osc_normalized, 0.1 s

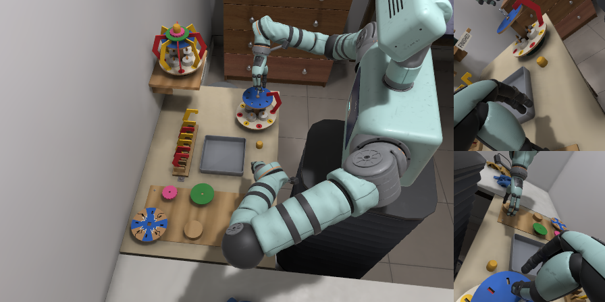R 355 -251 193, -24 14 -96, 27 96 7, 6, tips 12 26 105, 13 53 106, 5 36 61. L 290 76 91, 0 0 -100, -50 87 0, 65, tips 13 0 105, 18 -78 106, 4 -78 105. Base. Camera 243 674 1082, 15 -56 -81, -97 -25 0

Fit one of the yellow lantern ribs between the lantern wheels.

[0.082, 0.064, 0.011, 0.006, 0.004, -0.217, 0.86, 0.000, 0.000, 0.000, 0.000, 0.000, 0.000, 0.000, 0.000, 0.000, 0.000, 0.000, 0.000, 0.000, 0.000, 0.000, -0.61, 0.000, 0.000, 0.000, 0.000, 0.000, 0.000, 0.000, 0.000, 0.000, 0.000, 0.000, 0.000]
